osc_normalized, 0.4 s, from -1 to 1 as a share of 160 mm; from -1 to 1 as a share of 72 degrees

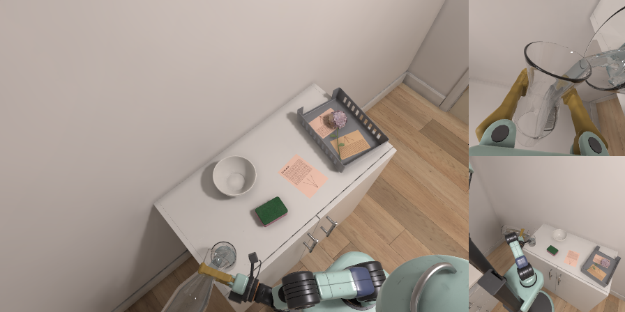R 363 298 936, 87 49 1, 0 1 -100, 53. Camera 137 300 1965, 39 -26 -88, -64 -77 -6

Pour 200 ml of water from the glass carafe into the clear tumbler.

[-0.007, 0.030, -0.014, -0.124, -0.034, 0.007, 0.13]
